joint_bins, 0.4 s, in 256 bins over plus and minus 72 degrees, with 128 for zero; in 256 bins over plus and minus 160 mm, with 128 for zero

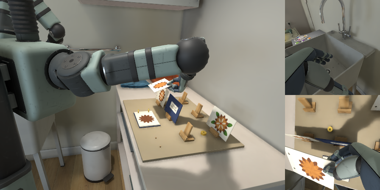R joints 124 65 57 89 59 -36 30, 517 -300 201, 12 93 -35, 24 -37 -90, 0, tips 13 32 104, 20 44 105, 5 43 106, -8 35 48. L joints 166 12 15 144 71 -14 124, 349 396 264, 53 35 -77, 55 -83 0, 81, tips 13 10 103, 18 -89 104, 3 -89 105, -11 -90 102. Torso joints 706. Base. Camera -233 -599 472, 79 48 -38, 53 -85 4

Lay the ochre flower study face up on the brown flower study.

115 139 125 139 119 122 137 1 128 128 128 128 128 128 128 128 128 128 128 128 128 128 128 128 128 128 128 255 128 128 128 128 128 128 128 128 128 128 128 128 128 128 128 128
